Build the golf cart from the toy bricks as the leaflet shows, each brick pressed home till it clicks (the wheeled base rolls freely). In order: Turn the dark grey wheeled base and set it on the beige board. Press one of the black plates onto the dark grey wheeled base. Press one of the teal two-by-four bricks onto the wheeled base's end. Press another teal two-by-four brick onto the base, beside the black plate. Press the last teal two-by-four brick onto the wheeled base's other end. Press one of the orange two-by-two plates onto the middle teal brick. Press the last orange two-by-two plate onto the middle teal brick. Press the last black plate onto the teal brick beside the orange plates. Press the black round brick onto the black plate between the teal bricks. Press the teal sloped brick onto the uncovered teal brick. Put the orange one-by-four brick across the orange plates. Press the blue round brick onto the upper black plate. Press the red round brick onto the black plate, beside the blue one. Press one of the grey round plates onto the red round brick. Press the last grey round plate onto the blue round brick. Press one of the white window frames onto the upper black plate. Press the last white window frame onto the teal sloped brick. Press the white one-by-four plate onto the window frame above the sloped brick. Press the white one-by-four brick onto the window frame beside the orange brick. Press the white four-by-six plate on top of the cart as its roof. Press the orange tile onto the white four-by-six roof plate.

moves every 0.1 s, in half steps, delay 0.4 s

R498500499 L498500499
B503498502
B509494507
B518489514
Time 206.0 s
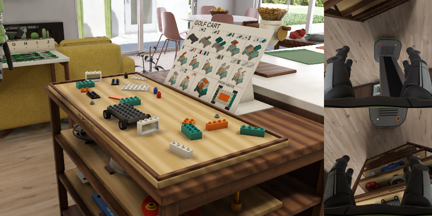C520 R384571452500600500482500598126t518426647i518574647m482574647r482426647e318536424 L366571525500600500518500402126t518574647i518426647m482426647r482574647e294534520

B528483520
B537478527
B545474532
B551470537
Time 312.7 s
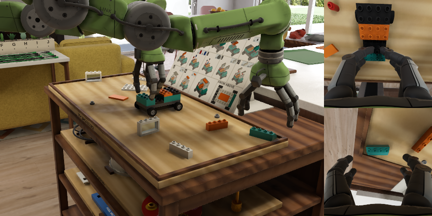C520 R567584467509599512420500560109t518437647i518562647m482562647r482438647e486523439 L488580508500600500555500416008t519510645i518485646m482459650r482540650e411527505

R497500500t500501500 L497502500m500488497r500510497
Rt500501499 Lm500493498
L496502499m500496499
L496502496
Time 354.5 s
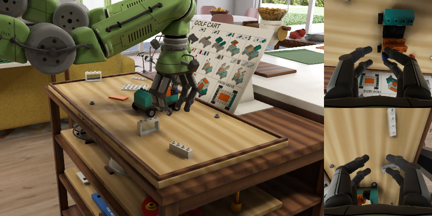C520 R505577463500600500416500446038t519473647i518527646m482527647r482473646e438534430 L507574511499600499441500581026t518521647i518479647m482479647r482523648e432527507

L485470502
R496488504 L462468509
R495472514 L433484520
R492466539 L411500527500502500500
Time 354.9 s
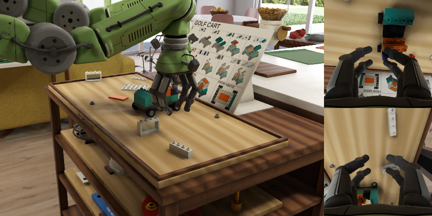C520 R505577463500600500416500446038t519473647i518527646m482527647r482473646e438534430 L507573511499600499441500581026t518521646i518479647m482479647r482522647e432527507

R486474571 L402508527501504501500
R481488594 L401514528500504503500
R482496606 L401516528500504503500
R483502607 L401518528
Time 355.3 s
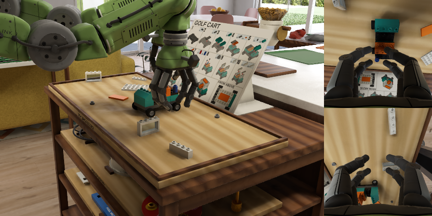C520 R505573465500600500416500446038t519473647i518527646m482527647r482473646e438532431 L498568514500600499441501581026t518521646i518479647m482479647r482521647e427529508

R482502606 L402516527500504503500
R482502606 L402516527
R482502606 L401516526501504501500
R481502607 L402518527
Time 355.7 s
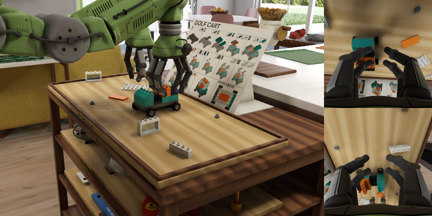C520 R502571485500600499416500446038t519473647i518527646m482527647r482473646e442530439 L477571520501600499443501583026t518521646i518479647m482479647r482521647e408536510

R482502606 L408520527
R483504607 L423526522500502503500
R483504607 L448530512
R483506604 L473526505
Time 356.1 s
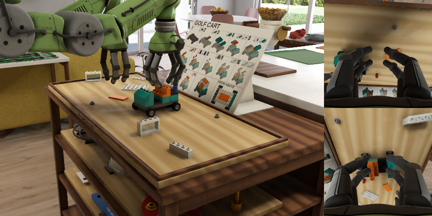C520 R498572508500600499416499446038t519473647i518527646m482527647r482473646e447529452 L457574525501600500446501584026t518521646i518479647m482479647r482521647e389540509

R485508603
R486526593 L497504497
R488552573 L497500497
R491564546
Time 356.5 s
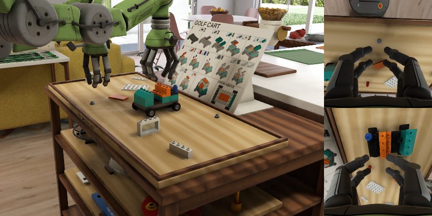C520 R494573533500600498416499446038t519473647i518527646m482527647r482473646e452524471 L443580529501600500446501584026t518521646i518479647m482479647r482521647e374544507

R495558520
R500540503
R501520496
R501504496
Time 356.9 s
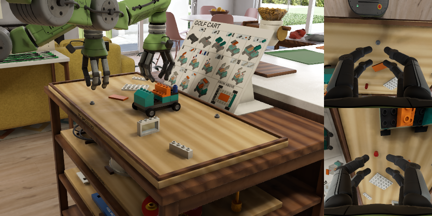C520 R492582550500600498416499446038t519473647i518527646m482527647r482473646e453518483 L443581530500600500446500584026t518521646i518479647m482479647r482521647e374545507

hold
R500500497
hold
hold
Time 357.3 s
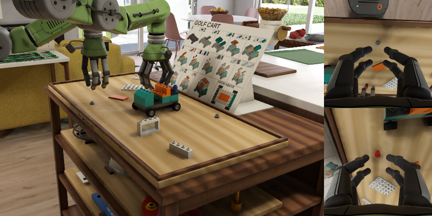C520 R492588550500600500416500446038t519473647i518527646m482527647r482473646e453520484 L443580529500600500446500584026t518521646i518479647m482479647r482521647e374545507

hold
hold
R500498494 L501500496
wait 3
Lt500503501i500497501m500497501r500503501
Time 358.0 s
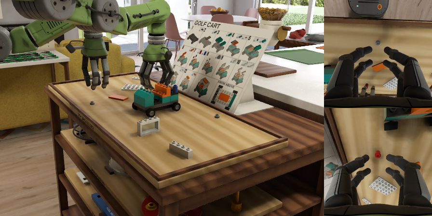C520 R492588550500600500416500446038t519473647i518527646m482527647r482473646e453520483 L443580530500600500446500584026t518521646i518479647m482479647r482521647e374545507

Lt500515505i500485504m500485504r500515504
Lt500530505i500466504m500466504r500534504
Lt500544500i500455500m500455500r500544500
Lt500538496i500461496m500460496r500539496
L500498497i500476495m500476495
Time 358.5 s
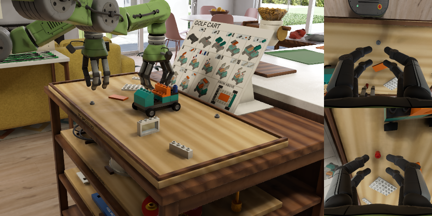C520 R492588550500600500416500446038t519473647i518527646m482527647r482473646e453520483 L443581529500600500446500584029t518522647i518478647m482478647r482522647e374545507

Lt500511497r500511497
hold
hold
Rt500501500m500499500 L497502497t500499500i500500499r500499500
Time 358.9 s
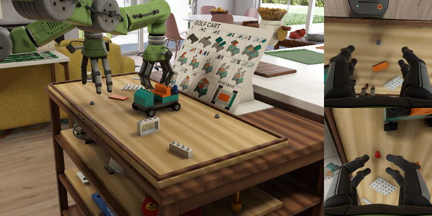C520 R492588550500600500416500446038t519473647i518527646m482527647r482473646e453520483 L443581529500600500446500584120t518568648i518433649m482432649r482567649e374545507

R499506499t500506500i500496501m500494500r500504501 L497514497t500488500i500506500m500506500r500494500
R497516500 L500528497t500487500i500512500m500511500r500488500e496510499
R499518499t500506499i500496500m500494499r500504500 L501542499t500489500i500512500m500511500r500489500e494510497
R499514499t500506500i500494500m500494500r500506500 L500550497t500493500i500511500m500510500r500489500
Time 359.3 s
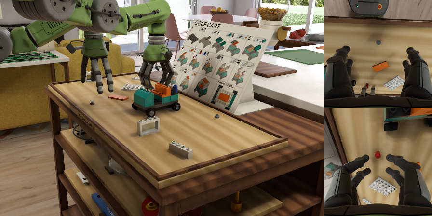C520 R492588550500600500416500446038t519473647i518527646m482527647r482473646e453520483 L443581529500600500446500584126t518575647i518427647m482426647r482573647e374545507

R498514496t500505500i500494500m500494500r500506500 L497546497t500494500i500511500m500510500r500489500
R500510497t500504500m500495500r500505500 L499532499i500512500m500510500r500489500
R500506497t500505500i500494500m500494500r500506500 L499518499t500495500i500512500m500510500r500489500
Rt500505500i500494500m500494500r500506500 Lt500494500i500512497m500510500r500489498
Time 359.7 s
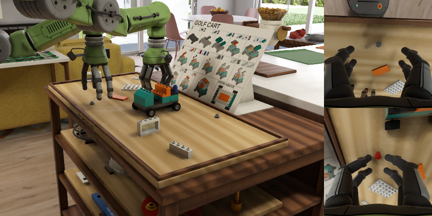C520 R492592550500600500416500446026t519480646i518522647m482520647r482478647e453521484 L443589529500600500446500584104t518560647i518440647m482439647r482560647e373548506

Rt500505500i500494500m500495500 Lt500492500i500512492m500511497r500489494
Rt500501500i500499500m500494500r500506500 Lt500492500i500512487m500511493r500488489
Ri500499499m500494500r500506500 Lt500492498i500512487m500512487r500488486
Rm500494500r500506500 Lt500492494i500509491m500511486r500489489
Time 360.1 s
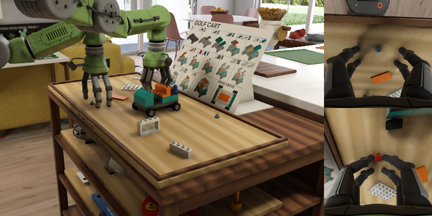C520 R492594551500600500416500446014t519486647i518516647m482514647r482485647e454521484 L443594529500600500446500584084t518554647i518454646m482450647r482547647e372551506

Rt500500499m500495499r500506499 Lt500491491i500503496m500510490r500497494
R498494496t500507497i500490496m500492496r500508496 Lt500491488i500502499m500503495r500498498
R498476496t500518492i500474488m500477487r500523487 Lt500489489m500503499r500498500
R501458493500508500500t500528485i500461477m500465474r500535475 Lt500491496i500504499m500504499r500495499
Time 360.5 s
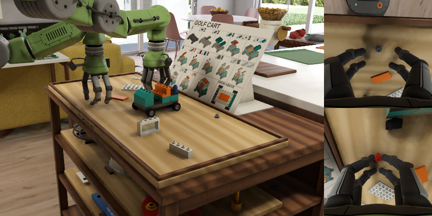C520 R492593551500600500416500446014t519486647i518516647m482508647r482490647e454521484 L443594529500600500446500584060t518544646i518468633m482464638r482533635e372551506

R508444483500536500500t500530482i500458472m500462470r500538471 Lt500494503i500514495m500514495r500486495
R514440470500568500500 Lt500504503i500501500m500501500r500500499
R518452460500590500500 Lt500501497i500497501m500497501r500503501
R519466458499598501500m500463472r500537472 Lt500499494
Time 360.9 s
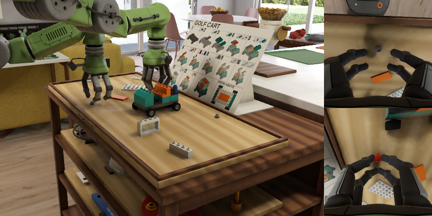C520 R492590550500600500415500447010t519488646i518514646m482505646r482494646e453521484 L443594529500600500446500584045t518532633i518471631m482471631r482529631e372551506

R522476455499600501500 Lt500497496
R522480455499600501500 Li500505498m500505498r500495498
R526484451499600501500 Lt500499500i500499500m500499500r500501500
R528486449499594501500 Li500499500m500499500r500501500
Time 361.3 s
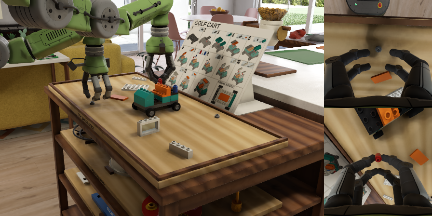C520 R495580544501600501400501495009t519489646i518513646m482504645r482495645e454523480 L443594529500600500446500584041t518531633i518474630m482474630r482526630e372551506

R521496457500568500500
R514504470500538500500
R508506483499516501500
hold
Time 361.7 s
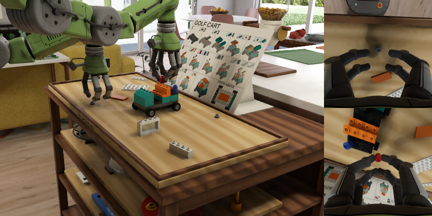C520 R501576535500600500422500563008t519489646i518513646m482504645r482495645e456527474 L443594529500600500446500584038t518528631i518474630m482474630r482526630e372551506

hold
hold
R497498497
hold
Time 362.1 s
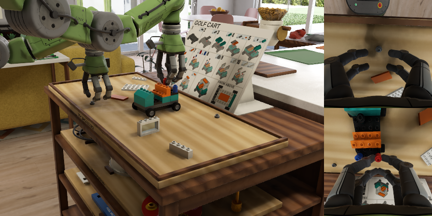C520 R504577530500600500441500581008t519489646i518513646m482504645r482495645e457530471 L443594529500600500446500584040t518528631i518472630m482472630r482528630e372551506

hold
hold
hold
hold
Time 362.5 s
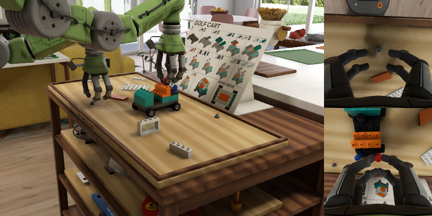C520 R504577530500600500441500581008t519489646i518513646m482504645r482495645e457530471 L443594529500600500446500584040t518528631i518472630m482472630r482528630e372551506

R501500499
R503502500500502500500
R501504499
R500504497
R500504497
R500504497501500499500
R499502499
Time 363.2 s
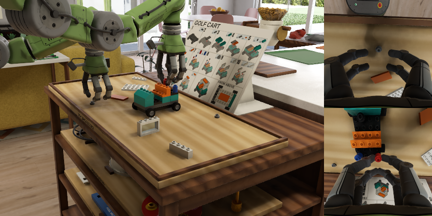C520 R504577530499600500442500581008t519489646i518513646m482504645r482495645e457530471 L443594529500600500446500584040t518528631i518472630m482472630r482528630e372551506

R497502500
R497500500
R497502497
R497506497
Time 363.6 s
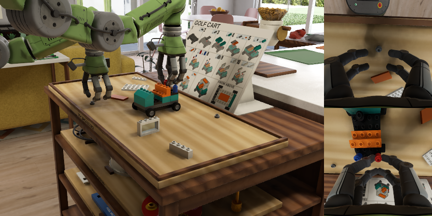C520 R505578530500600500442500581008t519489646i518513646m482504645r482495645e457530471 L443594529500600500446500584040t518528631i518472630m482472630r482528630e372551506

R497508497
hold
hold
R499500499t500515493i500477489m500479488r500521488 L499506501t500495500i500505500m500505500r500495500
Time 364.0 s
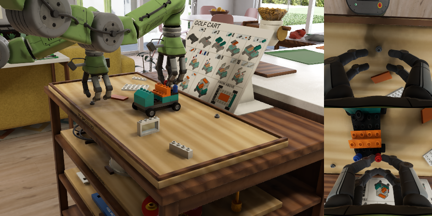C520 R504579530500600500442500581008t519489646i518513646m482504645r482495645e457531470 L443594529500600500446500584040t518528631i518472630m482472630r482528630e372551506

R499494499t500499500i500499500m500499500r500501500 L500514503
Ri500501500m500501500r500499500 L499516501t500495500i500505500
Rt500499500i500501500m500501500r500499500 L499514499i500505500m500505500r500495500
Rt500499499i500501499m500501499r500499499 L497510497t500498500i500505500m500505500r500495500
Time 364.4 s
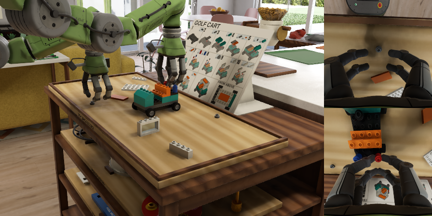C520 R504579530500600500442500581008t519489646i518513646m482504645r482495645e457531470 L443594529500600500446500584040t518528631i518472630m482472630r482528630e372551506

R497494497t500498499i500502499m500502499r500498499 L497508497t500498500i500505500
R499488499t500492500i500508500m500512500r500489500 L499506499t500497500i500505500m500505500r500495500
R500482497t500492501m500513501r500488501 Lt500497500i500505500m500505500r500495500
R500478497t500495501i500504500m500512501 Lt500496500i500505500r500495500
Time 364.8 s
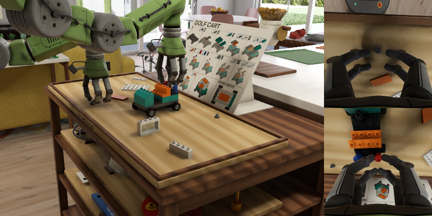C520 R504579530500600500442500581013t519486646i518516647m482506646r482492646e457531471 L443597530500600500446500584029t518523631i518477630m482477630r482523630e372552506

R500478497t500499501i500499500 Lt500496500i500505500m500505500r500495500
R499484499i500498500 Lt500496500i500505500m500505500r500495500
Lt500496500i500505500r500495500
Lt500501500i500499500m500505500r500495500
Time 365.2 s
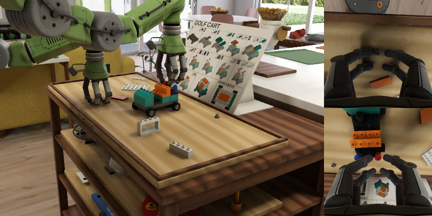C520 R504577530500600500442500581025t519480646i518521646m482514646r482485646e457530471 L443599530500600500446500584020t518520631i518483630m482483630r482517630e371553506

Lm500505500r500495500
Rr500499500 Li500499499r500495500
Lm500505500r500496500
Lt500497499i500503499m500502499r500498499
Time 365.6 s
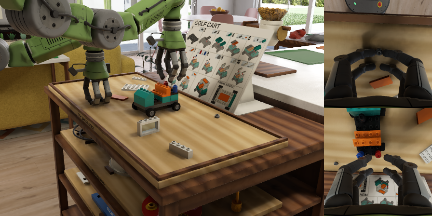C520 R504574530500600500442500581026t519479647i518521646m482521646r482480646e457529471 L443599530500600500446500584012t518516631i518488631m482489630r482511630e371553506

Lt500494498i500507497m500505497r500495497
L499494499t500491496i500510495m500508494r500492494
L499486499t500493497i500510495
L499478499t500493497m500508495r500492495
